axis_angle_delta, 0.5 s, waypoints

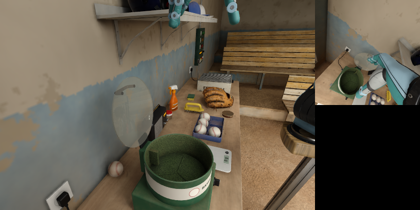R 564 239 670, 0 0 -100, 100 0 0, 96, tips 15 -12 123, 21 106 124, 4 106 125, -13 107 122, -28 104 102. Camera 499 613 661, 37 -82 -43, -92 -40 -4

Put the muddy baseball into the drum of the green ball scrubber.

position: 2.2 -9.8 -16.3; rotation: -0.17 0.83 0.54 16.8
